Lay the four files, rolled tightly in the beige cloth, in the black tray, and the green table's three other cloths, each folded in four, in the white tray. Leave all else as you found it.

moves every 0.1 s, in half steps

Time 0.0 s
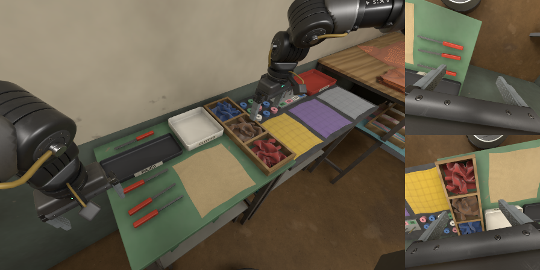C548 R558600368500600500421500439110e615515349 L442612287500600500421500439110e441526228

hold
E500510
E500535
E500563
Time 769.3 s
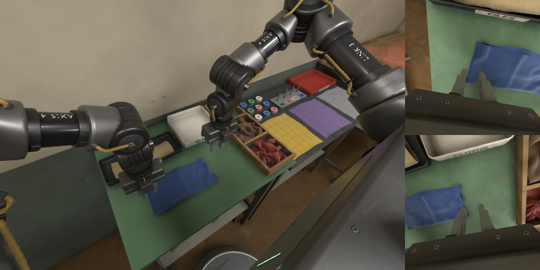C548 R518630350501600500585499552026e563528377 L464639311500600500586501550026e428534276

L501510503504500498503
L500520504505502496500
L500530504504502493500
L497536505504502493500
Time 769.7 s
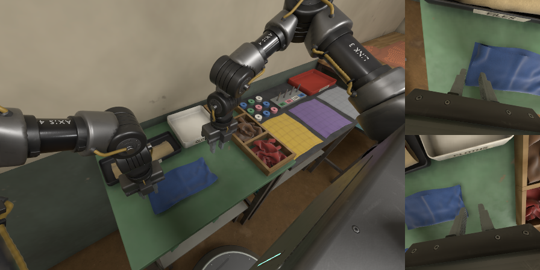C548 R519630350501600500585499552026e563528377 L464643312502600502587497550029e426538275

L498534503
L501528503504500498500
L502522501
L500520500
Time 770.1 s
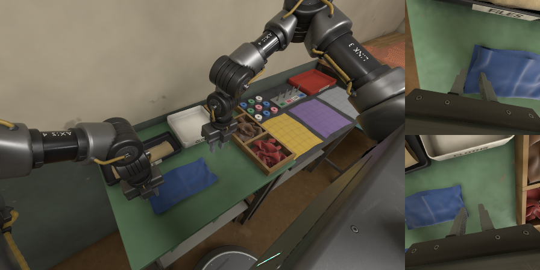C548 R518630350501600500585499552026e563528377 L464649312505600504587494549029e424544275

L500516500
L500512500
hold
hold
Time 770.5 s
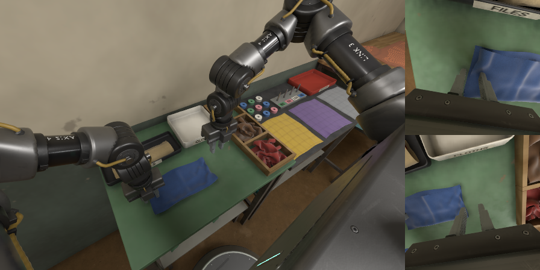C548 R518630350501600500585499552026e563528377 L464652312505600504587494549029e424546275

hold
L500500500
L500504500
L500506500
L500506500
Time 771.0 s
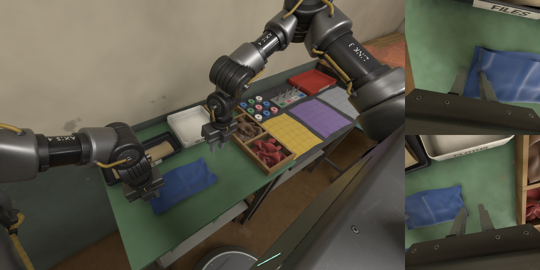C548 R519630350501600500585499552026e563528377 L464653312505600504587494549029e424546275

L502506501
hold
L502506501500500500496
L503504502
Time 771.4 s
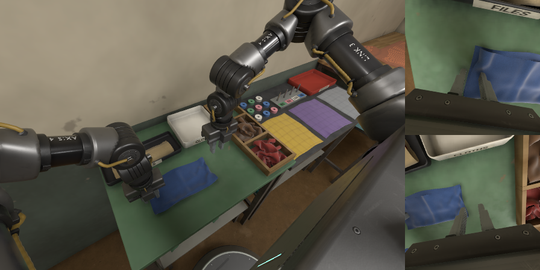C548 R519630350501600500585499552026e563528377 L464653312504600504587494549029e425547276

L506504502501500498492
L508504503
L506504502500500500495
L505506503
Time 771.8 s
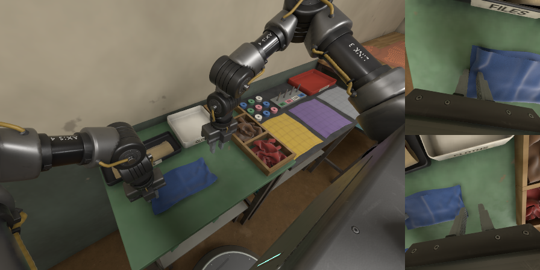C548 R519630350501600500585499552026e563528377 L465653313505600504587494549018e425547276

L505506503498500499494
L505504503
L504506500500500500497
L506506502
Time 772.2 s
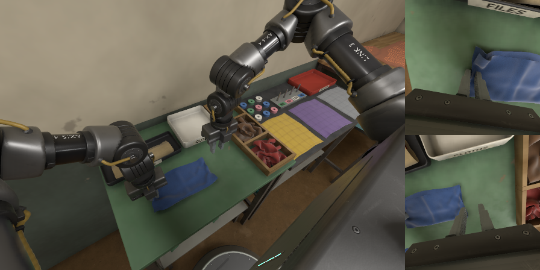C548 R519630350501600500585499552026e563528377 L465653313505600504587494549011e426547277

L506506502500500500495
L505506503500500500495
L503506502
L503506502
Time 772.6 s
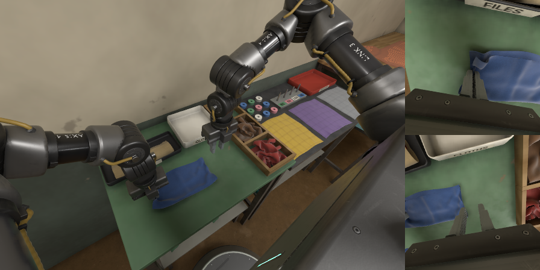C548 R519630350501600500585499552026e563528377 L466653314504600504587494549003e426547278

L504506500
hold
hold
hold
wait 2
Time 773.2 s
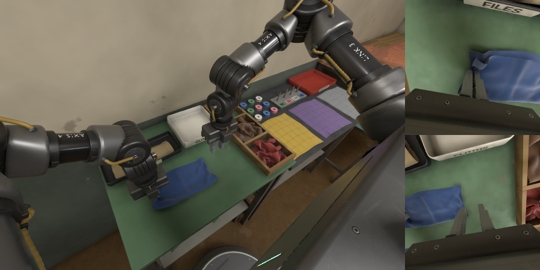C548 R519630350501600500585499552026e563528377 L467653314504600504587494549003e427547278

L500498500
L502494501498500499500
L503486502497500501500
L504478500
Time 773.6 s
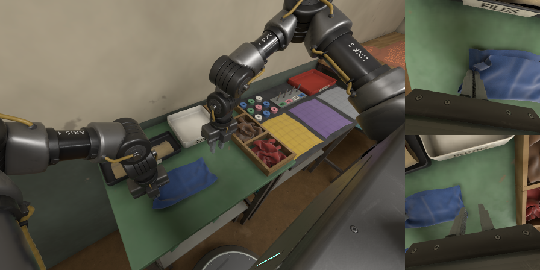C548 R518630350501600500585499552026e563528376 L467650314504600503587495549003e427546278

L504474500498502503500
L503470502496502502500
L508464505496500502500
L510460506498498503500
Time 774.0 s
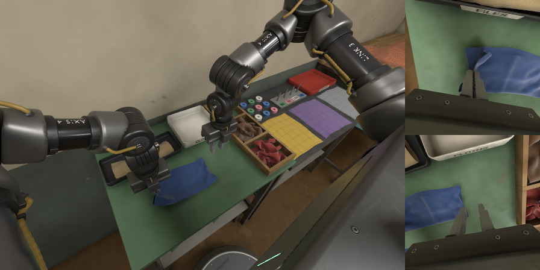C548 R518630350501600500585499552026e563528376 L468644315502600501587497549003e429541279

L511464505498498503500
L508470505498498503500
L505484503
hold
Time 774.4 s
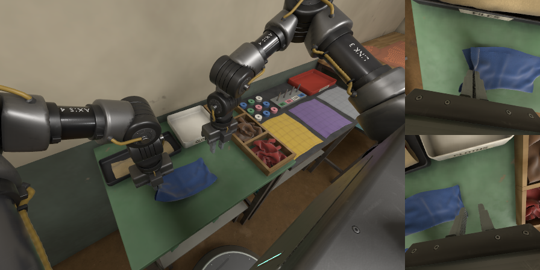C548 R519630350501600500585499552026e563528377 L470639316500600500587500550003e432536281

hold
hold
R512494510500502500500 L508490505
R528488523500504500500 L519476512501500498500
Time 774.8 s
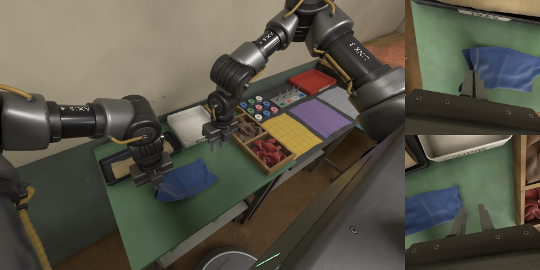C548 R520630351501600500586499552026e564528377 L471637316501600500587499550003e432535281

R549480538499508502500 L533456523502500497500
R565476551499512502500 L542444531503498495500
R576472560500514500500 L549432538503498495500e530454509
R576472563500516500500 L552428538504498493500e533448507
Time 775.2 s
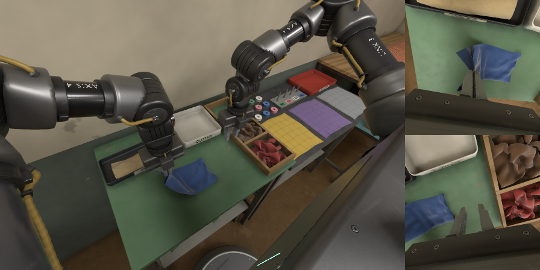C548 R534624362500600500590500544026e580525382 L480625323504600503586495551003e437528282

R569476559500516500500 L548428536504498493500e530454505
R562482551500516500500 L543432532504498493500
R555484547500516500500 L539430532504498493500
R551486547501516498500e567492500 L536428533504498493500
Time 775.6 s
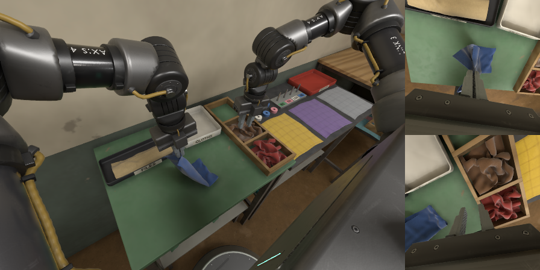C548 R547620373499600500594501533026e600524384 L489610330509599506585489552003e443519283

R549488546501518498500e557494496 L533424533506498494500
R546488543500520500500e554498497 L532424535506498494500
R542492541500520500500 L531430534505500492500
R539494539501518498500 L528438534505500492500
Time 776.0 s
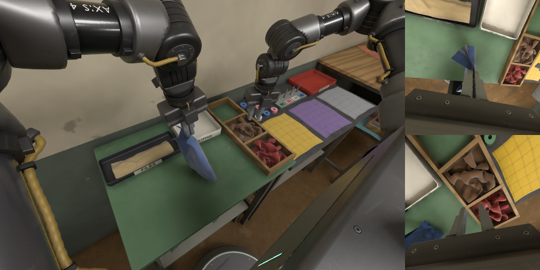C548 R557618382499600500598501519026e612523383 L496594338514598510584483552003e448512282

R536498537501518498500 L522450536505500492500
R529498533500520500500 L520460536505498492500
R528500530500522500500 L511468545505498492500
R528502530501522498500 L503470554507498493500
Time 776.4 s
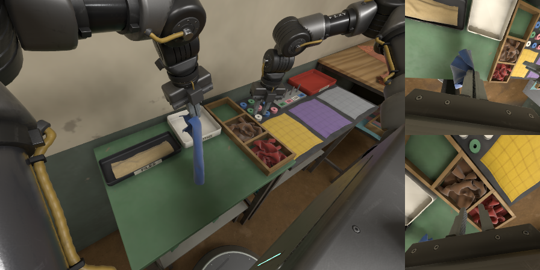C548 R563618389500600500600500504026e619525382 L499586347520597514582476552003e451509283

R524504529501522498500 L493474562507498493500
R521504527500522500500 L489476566505498492500
R518504521500518500500 L484482566505500492500
R515502517502514501500 L482486562507500493500
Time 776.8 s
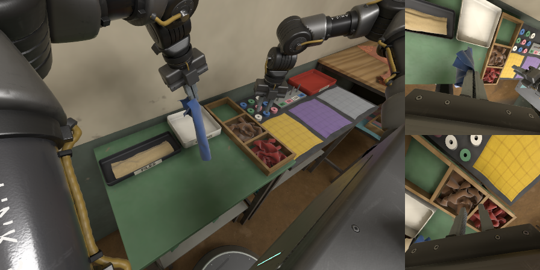C548 R568619394500600500600500490026e623527382 L497581360525595518580469551003e456511287

R510502511502510501500 L479492555507498493500
L479496551506498494500
L477500547506500494500
L477502547506500494500
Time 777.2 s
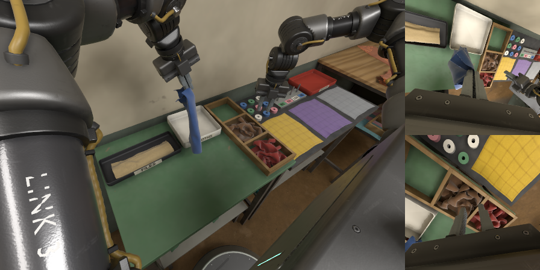C548 R568619395499600500599501487026e624528382 L492581371530593522578463550003e460514291

R500498500 L475504546506500494500
L476504544506500494500
L477502540506500494500
L481502533503500495500
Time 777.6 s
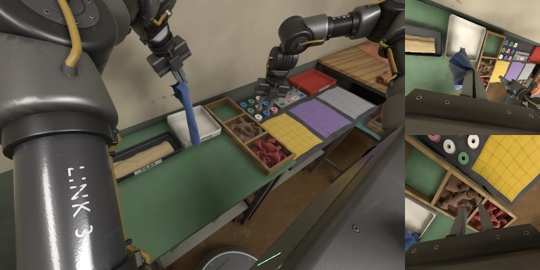C548 R569619396499600500599501487026e624528382 L488581380534591525577458549003e464519295

L485502524502500497500
L490502515504500498500
L496500507
hold
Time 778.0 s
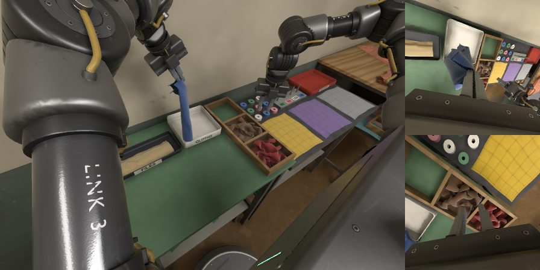C548 R569619396499600500599501487026e624528382 L486582383535590526576456548003e465521297

L500500500
L500500500
hold
hold
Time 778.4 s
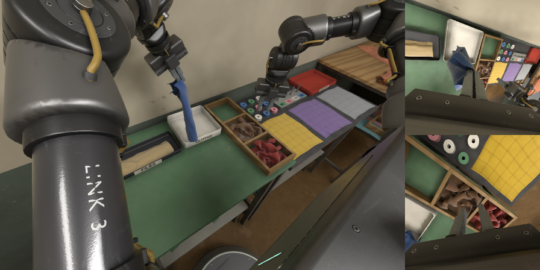C548 R569619396499600500599501487026e624528382 L486582383535590526576456548003e466521298

hold
hold
hold
hold
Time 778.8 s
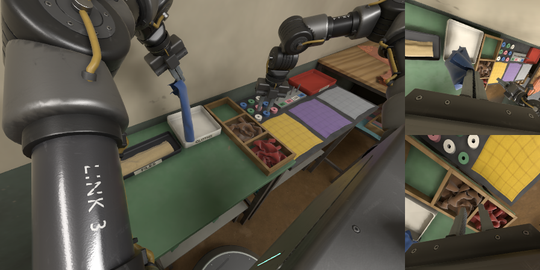C548 R569619396499600500599501487026e624528382 L486582383535590526576456548003e465521298

hold
hold
hold
hold
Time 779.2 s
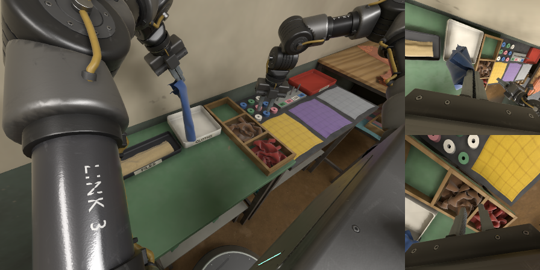C548 R569619396499600500599501487026e624528382 L486582383535590526576456548003e465521298

hold
hold
hold
hold
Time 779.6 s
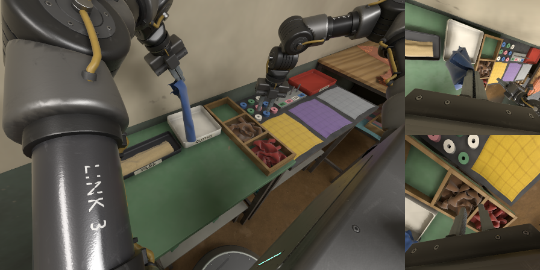C548 R569619396499600500599501487026e624528382 L486582383535590526576456548003e465521298

hold
hold
hold
hold
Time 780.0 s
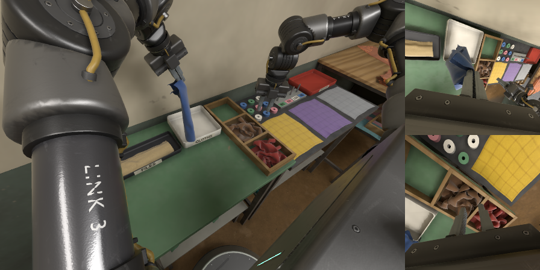C548 R569619396499600500599501487026e624528382 L486582383535590526576456548003e465521298

hold
hold
hold
hold
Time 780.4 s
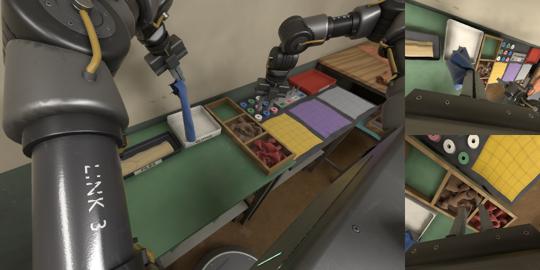C548 R569619396499600500599501487026e624528382 L486582383535590526576456548003e465521298

hold
hold
hold
hold
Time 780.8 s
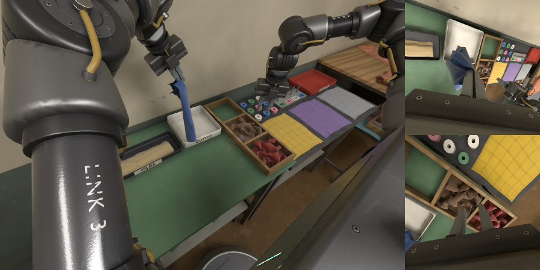C548 R569619396499600500599501487026e624528382 L486582383535590526576456548003e465521298

hold
L498502511505498503500
L496506521512498508500
L495510523515498507500
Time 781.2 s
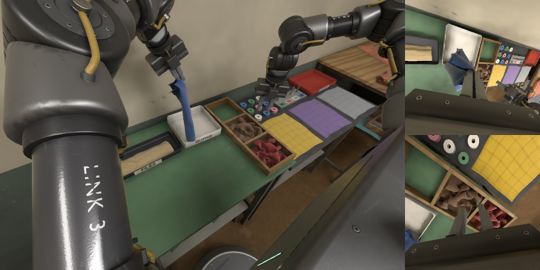C548 R569619396499600500599501487026e624528382 L486583386532589531577456547003e465522298

L497514519513498506500
L499520513509498501500
L502528508
L502528504
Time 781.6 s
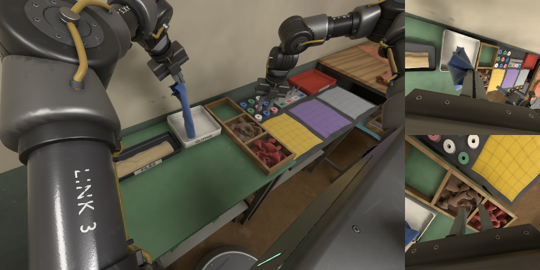C548 R568619395499600500599501487026e624528382 L486588389531588536577455545003e462525298

L503522502501500498500
L502512501
hold
hold
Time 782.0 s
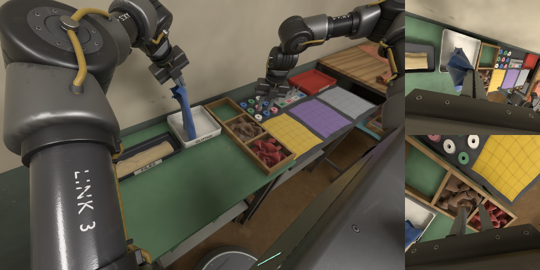C548 R569619396499600500599501487026e624528382 L486590389531588536577454545003e461527298

hold
hold
hold
hold
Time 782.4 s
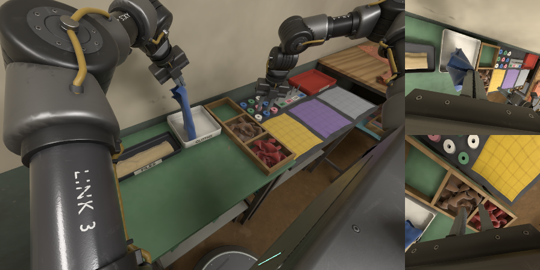C548 R569619396499600500599501487026e624528382 L486590389531588536577454545003e461527298

hold
hold
hold
hold
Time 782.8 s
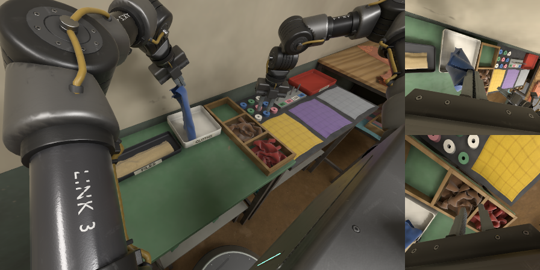C548 R569619396499600500599501487026e624528382 L486590389531588536577454545003e461527298

hold
hold
hold
L500512500501502498500
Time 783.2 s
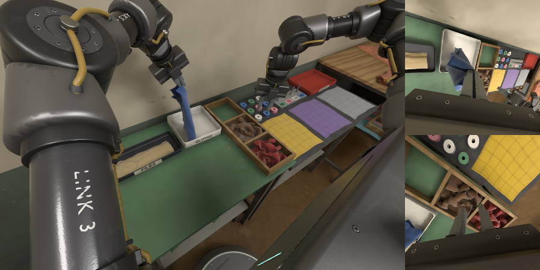C548 R569619396499600500599501487026e624528382 L486590389531588537577454545003e461527298

L502526501502502497500
L502534501502502494500
L502534504502500494500
L509532508502500494500
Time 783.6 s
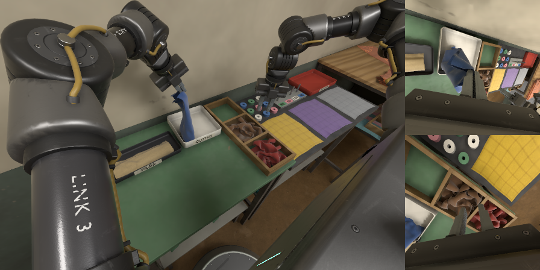C548 R568619396499600500599501487026e624528382 L487597390535586537575450544003e459531298

L515530510
L520526513502500497500
L521526516502500497500
L523526517502500497500
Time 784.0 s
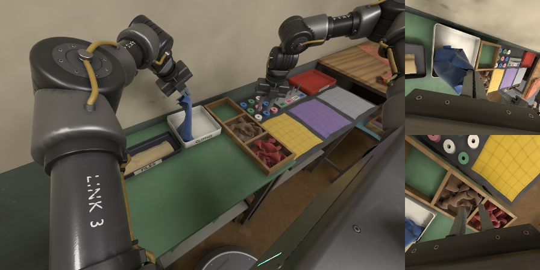C548 R569619396499600500599501487026e624528382 L491603393537585538574448543003e460537301

L523524517502502497500
L522524514500502496500
L522524514502500494500
L521526516503500495500
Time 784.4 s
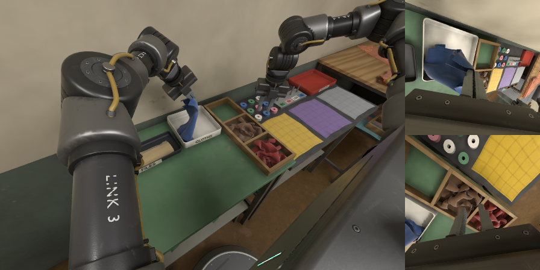C548 R569619396499600500599501487026e624528382 L496608396541583538572445542003e464542304

L519524515503500495500
L520524513500500496500
L520524513502500494500
L522524514502502494500
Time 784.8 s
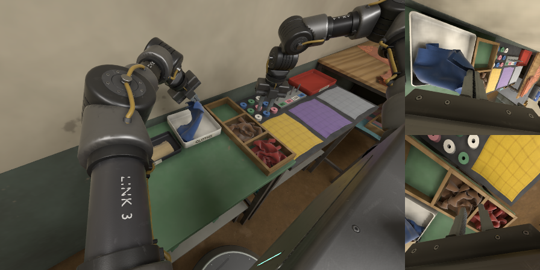C548 R569619396499600500599501487026e624528382 L499613398544581539571442541003e468548306

L522526514502502494500
L521526516504500493500
L524530515504500493500
L525532516505502492500
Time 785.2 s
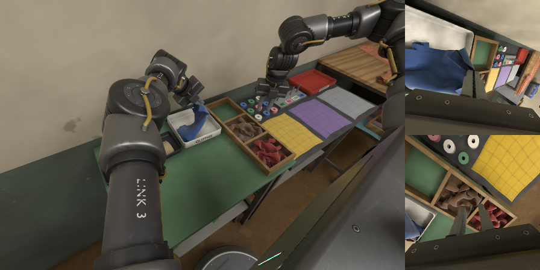C548 R568619396499600500599501487026e624528382 L505620402548578540568438539003e473555308

L527532517505502492500
L524530518505502492500
L524526515505502492500
L517520511504502493500e519530500
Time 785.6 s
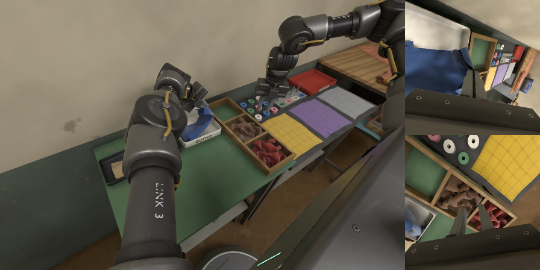C548 R569619396499600500599501487026e624528382 L510626405554573542564432536003e480563309

L510512506503500495500
L505506503
hold
hold
hold
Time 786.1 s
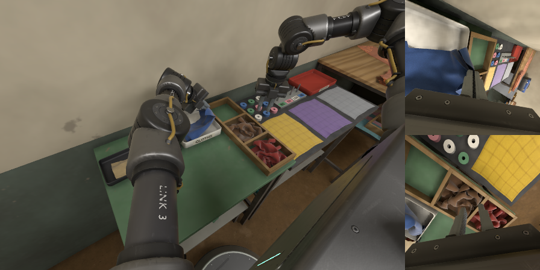C548 R569619396499600500599501487026e624528382 L511627406555572542563431535003e482566309

hold
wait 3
L498504496
L494508494499500502500
L490514489
